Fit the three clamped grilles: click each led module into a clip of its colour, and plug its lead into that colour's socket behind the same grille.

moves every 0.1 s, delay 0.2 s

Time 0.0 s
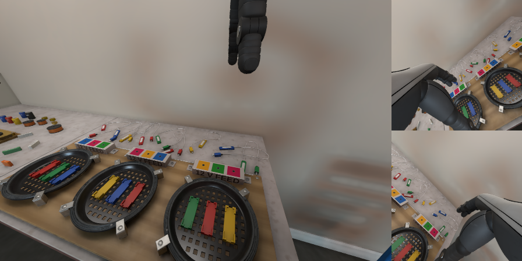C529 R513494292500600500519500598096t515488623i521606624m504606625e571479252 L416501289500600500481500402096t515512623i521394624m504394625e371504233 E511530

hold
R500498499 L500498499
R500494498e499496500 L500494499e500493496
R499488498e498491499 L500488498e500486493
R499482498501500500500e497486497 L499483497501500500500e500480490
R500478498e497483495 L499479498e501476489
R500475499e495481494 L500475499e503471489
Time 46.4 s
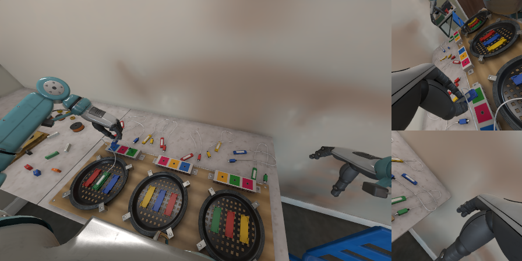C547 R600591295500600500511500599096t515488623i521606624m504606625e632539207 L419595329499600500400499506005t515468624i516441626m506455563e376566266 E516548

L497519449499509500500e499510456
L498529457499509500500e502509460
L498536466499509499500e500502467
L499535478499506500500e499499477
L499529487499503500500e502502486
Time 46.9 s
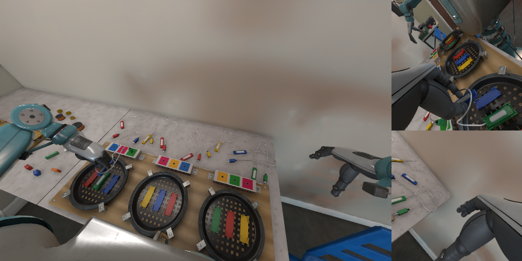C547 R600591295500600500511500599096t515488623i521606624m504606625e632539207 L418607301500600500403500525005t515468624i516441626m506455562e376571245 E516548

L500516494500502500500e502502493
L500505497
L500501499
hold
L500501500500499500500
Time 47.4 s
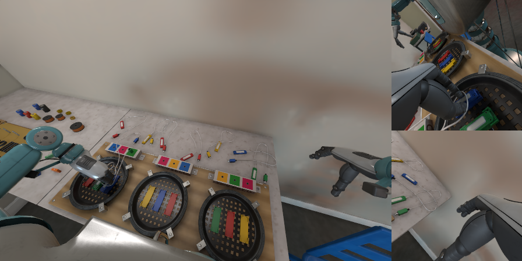C547 R600591295500600500511500599096t515488623i521606624m504606625e632539206 L418615297499600500404499528005t515468624i516441626m506455562e377572241 E516548

L501503501500496500500
L501505502500494500500
L501506502500495500500
L500506501
L500505500
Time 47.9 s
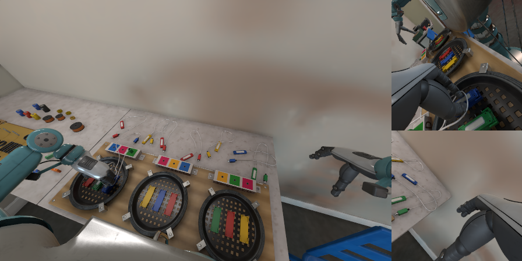C547 R600591295500600500511500599096t515488623i521606624m504606625e632539207 L418617298499600500402499521005t515468624i516441626m506455562e378573240 E516548

L500504500
L500503500
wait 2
L499503500t502479493i503521491m500500501
L499504500t503469487i505531484m500500502
L500507500t504466485i507533482m500500501
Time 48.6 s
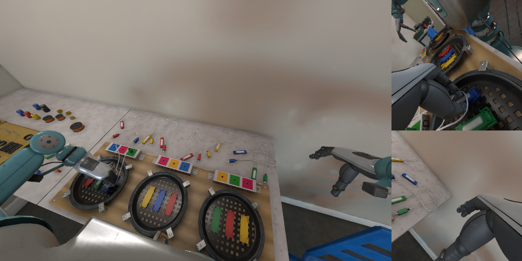C547 R600591295500600500511500599096t515488623i521606624m504606625e632539207 L418619298500600500402500521004t515468624i516442626m506455563e378573240 E516548

L500510500t504466484i507533482
L499512500m500500499
L499514500
L499514500
L498514500
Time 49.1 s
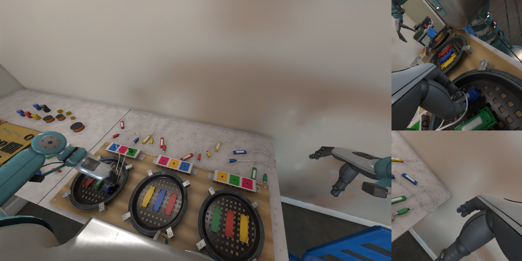C547 R600591295500600500511500599096t515488623i521606624m504606625e632539207 L418619299500600501402500521004t515468624i516443625m506455563e378574240 E516548

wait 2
L498507500t504468487i506528486m500500501
L498502500t502482494i503514494m500500502
L498500500t501499499i500497499m500500506
L499500500t500505500i499491500m500501506
Lt500507500i498491500m500501505
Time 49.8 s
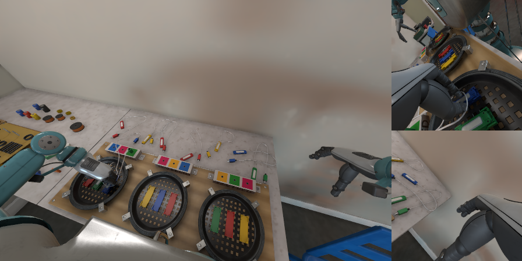C547 R600591295500600500511500599096t515488623i521606624m504606625e632539206 L418619298500600500402500521004t515468624i516441625m506455564e378573239 E516548

Lt500507501i499492501m500500503
Lt500505501i499494501m500500502
Lm500500502
Lt500502500m500500502
Lm500500502
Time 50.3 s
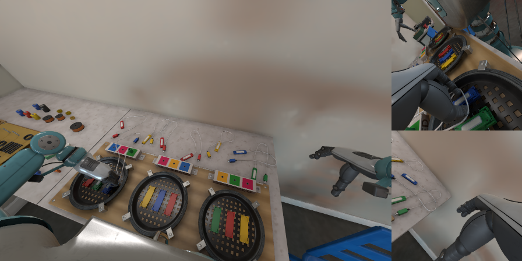C547 R600591295500600500511500599096t515488623i521606624m504606625e632539206 L418619298499600500402499521016t515475624i515431626m507456571e378573239 E516548

Li500500499
Li500501499m500501502e495492502
Lt501494499i501507499m500500501e488480503
Lt501485497i502515497m500500498e486475505
Lt503475492i504524492m500500497e486473506
Lt500503501i500496501m499500500e489477505
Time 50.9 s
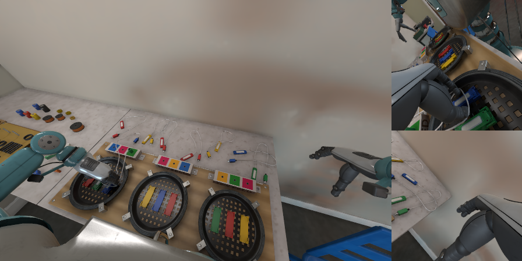C547 R600591295500600500511500599096t515488623i521606624m504606625e632539206 L418619298499600500402499521013t515473624i515434625m507456574e374567241 E516548

Lt500507502i499492502
Lt499508502i498491502m500500502
Li499495501
Lt500502500m500500501
hold
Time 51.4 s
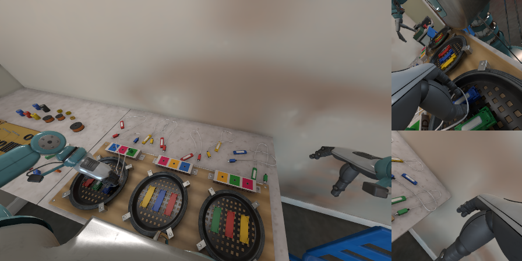C547 R600591295500600500511500599096t515488623i521606624m504606625e632539207 L418619298499600500402499521014t515474625i515433626m506456573e371561242 E516548

Li499500500
L500496501500499500500t500495499i500504499
L500488504501496500500t500489498i501510498m500500498
L501482506502492499500t501483496i502516496m500500497
L501482506503487499500t501484495i502515495m500500497
L500484505504483499500t500507502i499493502m500500502
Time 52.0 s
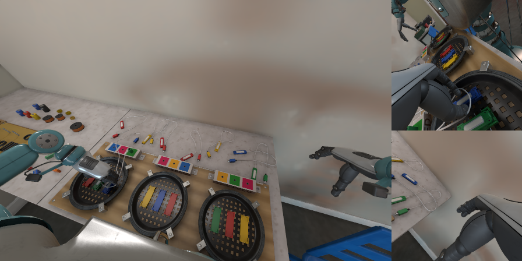C547 R600591295500600500511500599096t515488623i521606624m504606625e632539206 L418615299500600501401499517005t515468623i516438624m506456573e371561240 E516548

L500488504505484500500i498488503m500500502
L500494502m500500502
L500499501501498500500m500500501
hold
hold
